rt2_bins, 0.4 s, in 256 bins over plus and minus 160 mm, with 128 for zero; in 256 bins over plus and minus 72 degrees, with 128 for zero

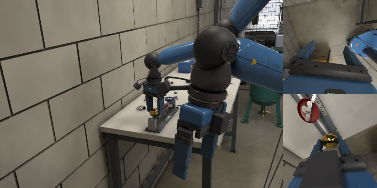R 618 -166 84, 0 0 -100, -75 66 0, 54. L 519 450 228, 15 2 -99, -60 -79 -11, 94. Base. Camera 574 900 524, 9 -94 -32, -100 -8 -6

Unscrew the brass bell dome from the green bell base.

0 128 128 130 128 128 214 148 128 128 128 128 128 128 0 128 128 128
